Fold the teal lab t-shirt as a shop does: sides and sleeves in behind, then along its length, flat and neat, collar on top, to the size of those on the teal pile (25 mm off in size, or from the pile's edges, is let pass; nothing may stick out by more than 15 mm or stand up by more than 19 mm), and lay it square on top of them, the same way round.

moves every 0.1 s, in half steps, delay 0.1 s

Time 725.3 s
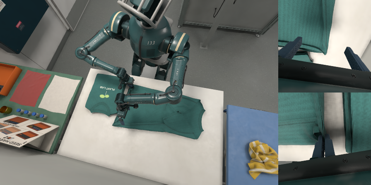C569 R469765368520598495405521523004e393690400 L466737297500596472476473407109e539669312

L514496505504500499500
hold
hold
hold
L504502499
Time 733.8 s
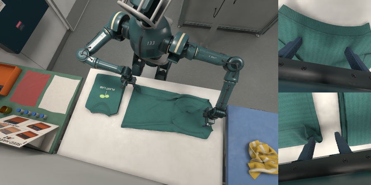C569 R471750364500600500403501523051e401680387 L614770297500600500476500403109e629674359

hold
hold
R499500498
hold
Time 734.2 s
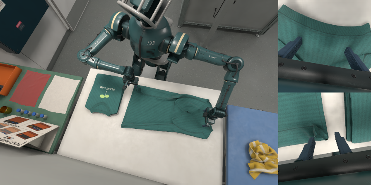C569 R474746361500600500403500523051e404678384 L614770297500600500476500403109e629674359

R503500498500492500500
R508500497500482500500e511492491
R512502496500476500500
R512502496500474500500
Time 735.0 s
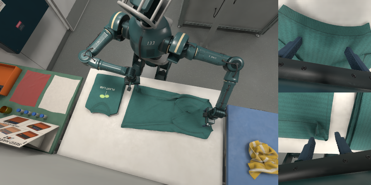C569 R477746360501600500400500495051e407677382 L614770297500600500476500403109e629674359

R515502496500466500500
R515504496500464500500
R513506495498464501500
R513506495498464501500
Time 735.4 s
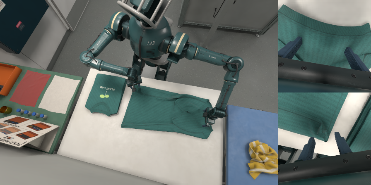C569 R481747359500600500406500466051e410677379 L614770297500600500476500403109e629674359

R513506495500464500500
R513506495500462500500
R513508495500462500500
R513508495500462500500
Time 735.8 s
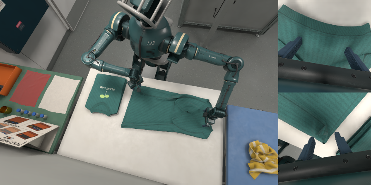C569 R483748358500600500417500445051e412677378 L614770297500600500476500403109e629674359

R513510495500464500500
R513510495500464500500
R511512494500464500500
R512512496500464500500
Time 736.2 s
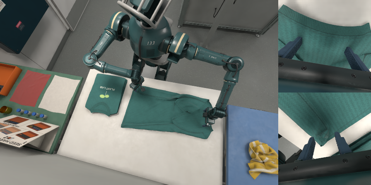C569 R486751356501600500437500422051e416678376 L614770297500600500476500403109e629674359

R512514496500466500500
R511514494500466500500
R509514495498468501500
R509516495498470501500
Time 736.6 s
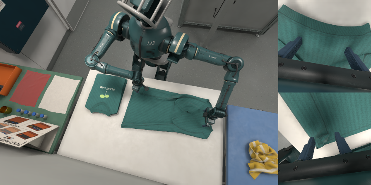C569 R488753356501600500456500410051e417679375 L614770297500600500476500403109e629674359

R509530495500476500500
R508546497500480500500
R508562497500484500500e516524495
R505566496500486500500e518530496
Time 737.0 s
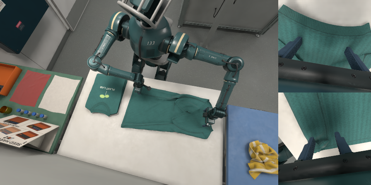C569 R489761355500600500472500404051e420682373 L614770297500600500476500403109e629674359

R503544498500492500500
hold
hold
hold
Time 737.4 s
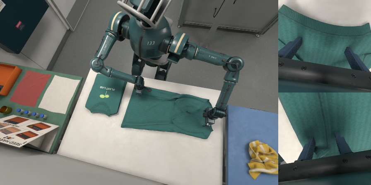C569 R490768355500600500477500403051e423686373 L614770297500600500476500403109e629674359

hold
hold
R502500499
hold
hold
R502500499500500500493
R502502499
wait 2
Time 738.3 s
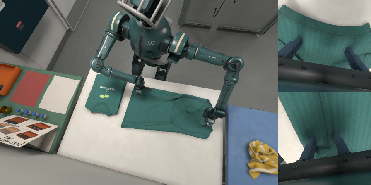C569 R490768355500600500477500403044e423686373 L614770297500600500476500403109e629674359

R500500500500500500493
hold
hold
hold
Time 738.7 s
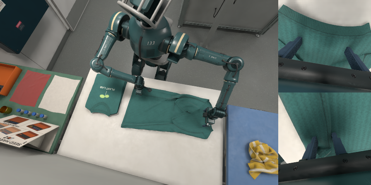C569 R490768355501600500477500403037e423686373 L614770297500600500476500403109e629674359

R500500497501500502494
hold
R502500499500500500500
hold
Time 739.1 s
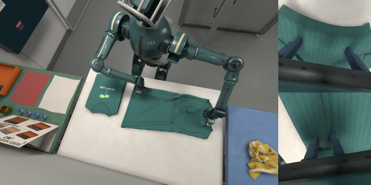C569 R490768355500600500477500403031e423686373 L614770297500600500476500403109e629674359

hold
R500502500500500500494
hold
hold
hold
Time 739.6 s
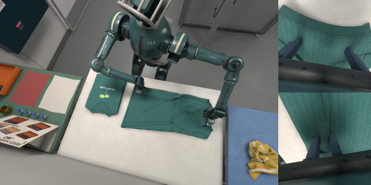C569 R490769355500600500477500403025e423686373 L614770297500600500476500403109e629674359

R502500499500500500494
hold
hold
hold
R500500500500500500494
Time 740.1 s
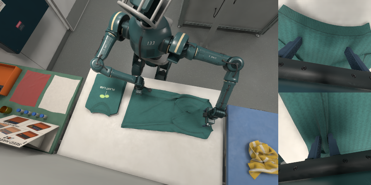C569 R490768355500600500477500403019e423686373 L614770297500600500476500403109e629674359

hold
hold
hold
R502500499500500500495
hold
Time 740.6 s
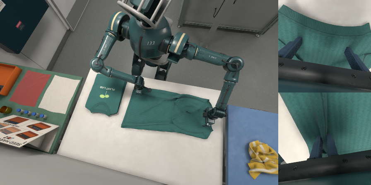C569 R490768355501600500477500403009e423686373 L614770297500600500476500403109e629674359

hold
R500502500
R500502500500500500495
hold
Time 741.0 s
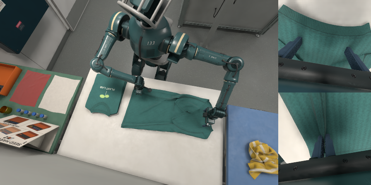C569 R490769355501600500477500403004e423686373 L614770297500600500476500403109e629674359

hold
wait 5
R501486504
R501472507
R502462509
